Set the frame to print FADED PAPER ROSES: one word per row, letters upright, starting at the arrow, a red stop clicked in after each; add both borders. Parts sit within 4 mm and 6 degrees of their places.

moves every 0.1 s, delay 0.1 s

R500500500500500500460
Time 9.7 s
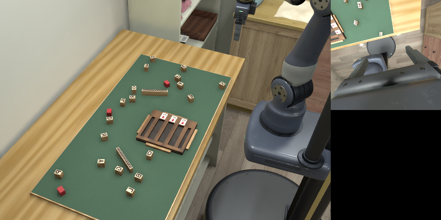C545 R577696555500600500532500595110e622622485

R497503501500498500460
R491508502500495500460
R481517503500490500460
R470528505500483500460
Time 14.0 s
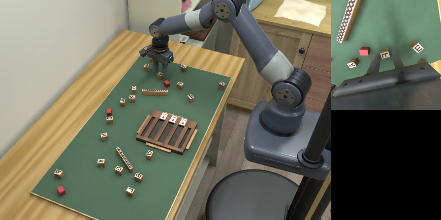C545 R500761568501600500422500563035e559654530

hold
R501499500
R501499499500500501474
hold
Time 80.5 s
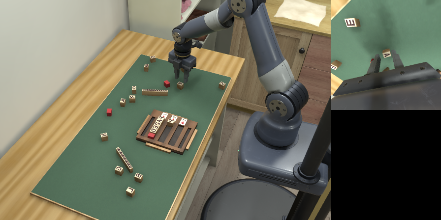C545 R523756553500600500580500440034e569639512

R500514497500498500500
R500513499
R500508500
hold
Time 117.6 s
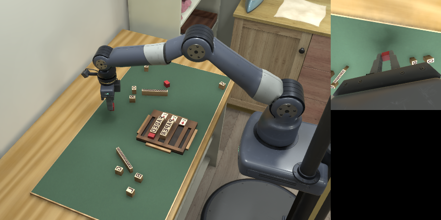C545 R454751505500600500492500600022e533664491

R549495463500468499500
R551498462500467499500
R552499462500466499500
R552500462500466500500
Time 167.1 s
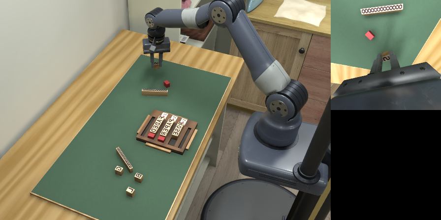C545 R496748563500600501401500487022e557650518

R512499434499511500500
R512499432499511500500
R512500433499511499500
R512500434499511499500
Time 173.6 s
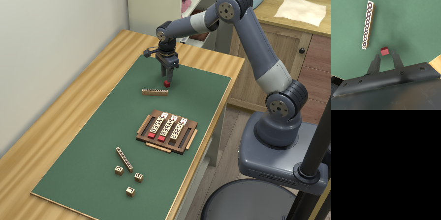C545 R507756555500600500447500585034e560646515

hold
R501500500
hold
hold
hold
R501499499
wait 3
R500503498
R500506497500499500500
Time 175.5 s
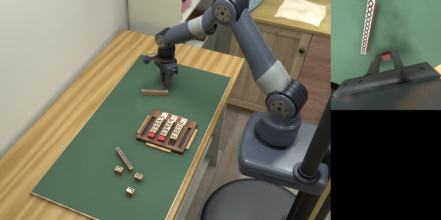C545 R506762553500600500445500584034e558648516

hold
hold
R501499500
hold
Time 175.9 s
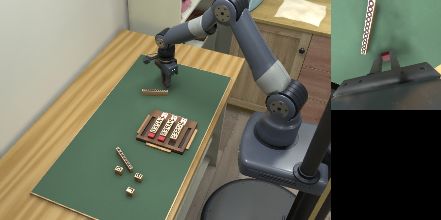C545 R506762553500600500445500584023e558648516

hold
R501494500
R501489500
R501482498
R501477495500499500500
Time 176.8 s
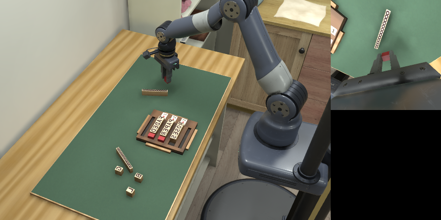C545 R507750545500600500440500580022e563641509

R503496443499489500500
R503498442499489500500
R503499441499489500500
R504499440500488500500
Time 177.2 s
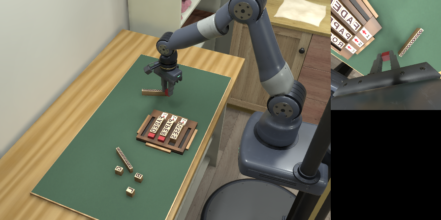C545 R508748520500600500428500569022e567634497

R504500441499488500500
R503500441499489500500
R503499441499489500500
R503500442499489500500
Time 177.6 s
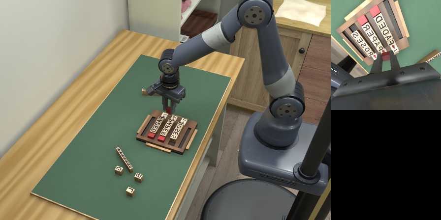C545 R510748494500600501417500556022e570631485

R503502444499489501500
R503504448499490501500
R502507461499492500500
R501510473500495500500
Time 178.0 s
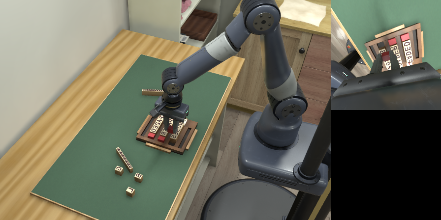C545 R511749471500600500409500542022e571630475

R500511487500498500500
R501511496
R501509500
R501505501
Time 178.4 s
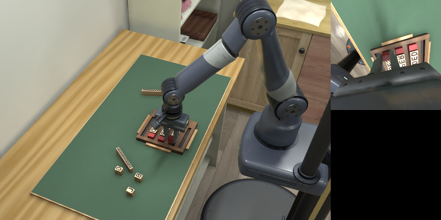C545 R512754465500600500408500539022e567632472

R500502501
hold
hold
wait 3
R501499501
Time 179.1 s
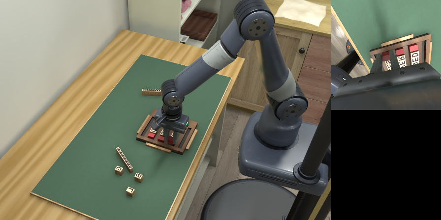C545 R511755465500600500408500539022e566632472

hold
R501500501
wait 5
R502502503500499500500
R502506504
R502507503
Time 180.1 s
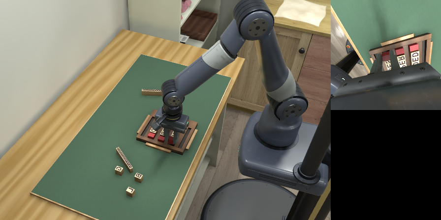C545 R512756466500600500408500538022e566632472

R501507501
R500508501
R501509501
hold
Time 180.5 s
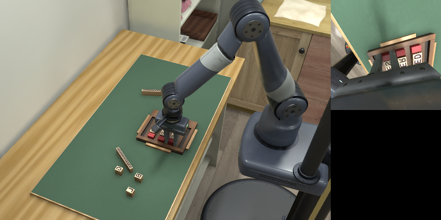C545 R512760466500600500408500538022e563634472

hold
hold
R501504501
R501506501
R501509501
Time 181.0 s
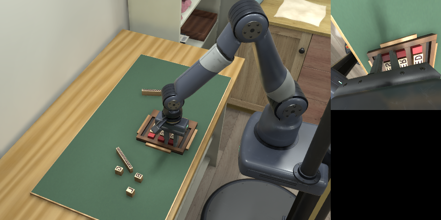C545 R512760466500600500408500538022e563634472

R501511502
hold
hold
R501506502
R502500502
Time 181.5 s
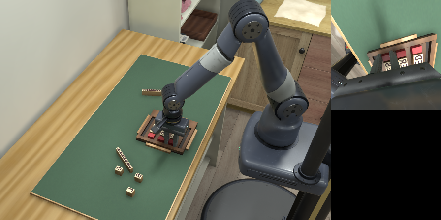C545 R512760466500600500408500538022e562634472

R502498502
R501497502
R501497502
R501497502500500500500
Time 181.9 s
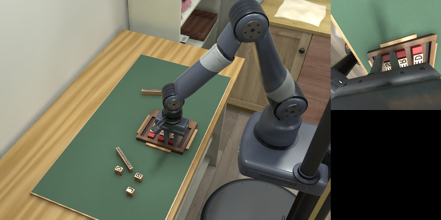C545 R512760466500600500408500538022e563634472

hold
hold
hold
R501500501
R501502501501500500510
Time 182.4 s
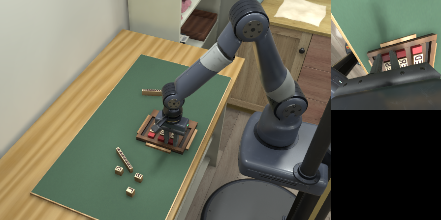C545 R512760466500600499408500538022e563634472

R501501502501500500507
R501500501
hold
R501498500
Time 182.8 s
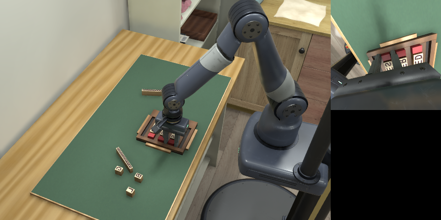C545 R512761467500600500408500538029e563634472

R501492501
R500486500
R494480498500496500500
R486478495500491500493
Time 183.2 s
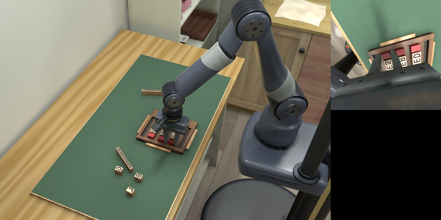C545 R512758466500600500408500538029e565633472

R474484489500482500500
R461491484500474500500
R451498480500468499500
R446501478500465500500
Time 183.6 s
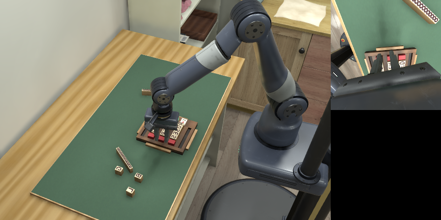C545 R500751462500600500401500513022e562635470

R446504478500465500500
R451506480500467500500
R463508484499475501500
R475509490499483501500
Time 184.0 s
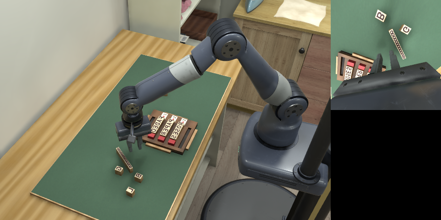C545 R477752452501600501407501462022e547647465

R487507495500491501500
R496504498
R501501500
hold
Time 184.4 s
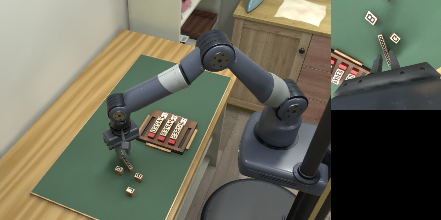C545 R470756448500600500415500447022e541653463

hold
R501499501
R501500501
R501504501
R501509501
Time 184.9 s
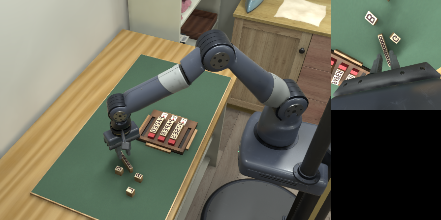C545 R470756448500600500415500448022e541653463

R501513501
R501513501
R501508501
hold
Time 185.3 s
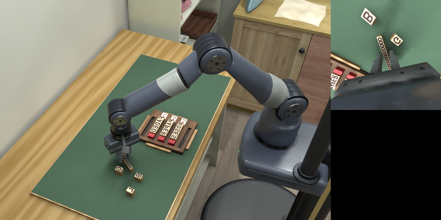C545 R470762449500600500415500448022e539656463

hold
R502499500500500500477
hold
hold
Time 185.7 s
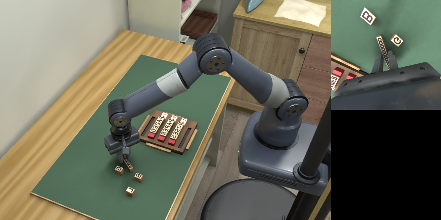C545 R470762448500600500415500448013e539656463

hold
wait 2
R501494501
R501488501
R501482502
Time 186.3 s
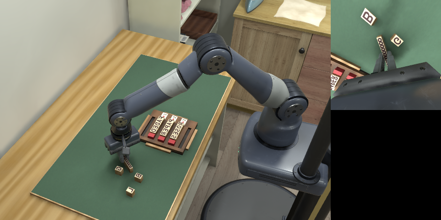C545 R470761448500600500415500448010e539656463

R503478505499503500500
R508477513500509500500
R512478523500515500500
R518483534500522500500
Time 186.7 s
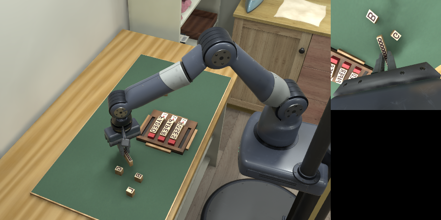C545 R471753451500600500412500453010e543651465

R522490543500528500500
R524495548500531500500
R524498548500532500500
R524501547500531500500
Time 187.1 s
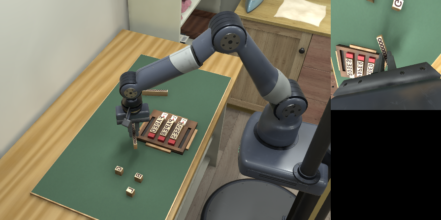C545 R480748468500600500400500491010e550643473

R522504542500528500500
R517507533500522500500
R512509522501514499500
R506510512501507499500
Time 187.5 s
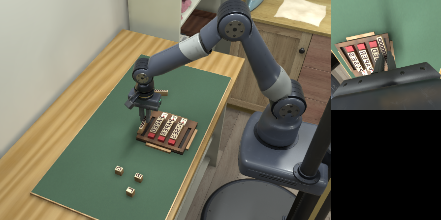C545 R488750486499600499405500532010e555639482

R502509504
R501507501
R501505500
hold
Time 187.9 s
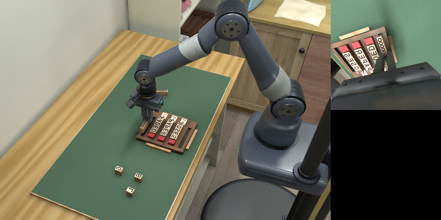C545 R489754489500600500408500538010e554641483

R501500500
hold
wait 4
R501503499500501501500
R501507499
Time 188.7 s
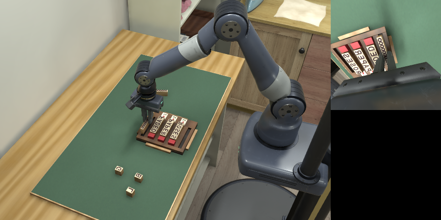C545 R489755489500600500407500538010e553641483

R501508499
R501508500
R501508500
R501508500
